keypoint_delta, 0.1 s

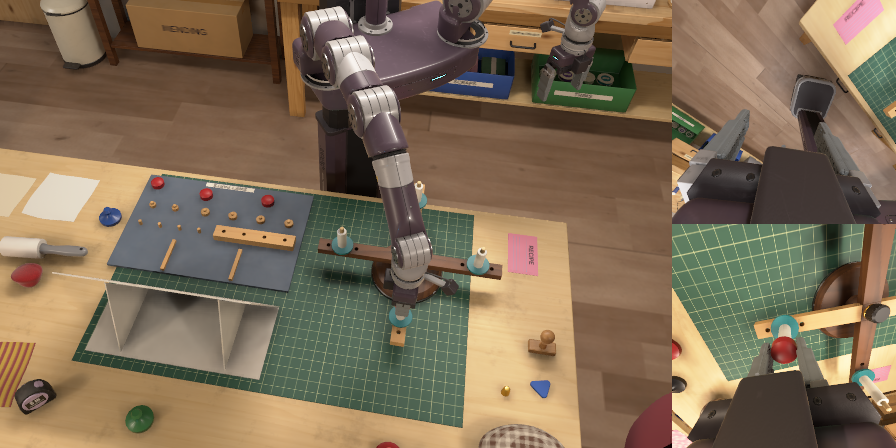R 139 1161 705, 1 100 10, 18 -10 98, 35. L 552 998 1223, 0 100 0, -91 0 -42, 94. Base. Camera 1311, -1 78 62, 100 1 0

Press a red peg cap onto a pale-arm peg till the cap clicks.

R500504502501498511497500491 L500500499500500500500499500 B500500500
